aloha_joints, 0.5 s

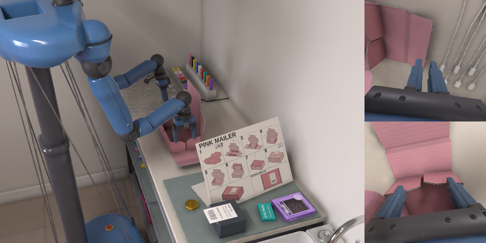R joints -15 10 95 0 -104 -68, 479 -110 82, 0 0 -100, -99 13 0, 84. L joints 12 16 89 12 -102 -17, 541 269 103, 9 -19 -98, 15 97 -17, 16. Torso joints 831. Base. Camera -220 -1601 1238, 35 76 -54, 90 -43 -2
[0.212, 0.281, 1.546, 0.209, -1.774, -0.304, 0.17, -0.256, 0.168, 1.649, 0.004, -1.818, -1.182, 0.90, 0.831, 0.000, 0.000, 0.000]

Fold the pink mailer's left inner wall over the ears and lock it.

[0.256, 0.321, 1.245, 0.220, -1.531, -0.409, 0.17, -0.257, 0.160, 1.629, 0.002, -1.789, -1.180, 0.90, 0.830, 0.000, 0.000, 0.000]
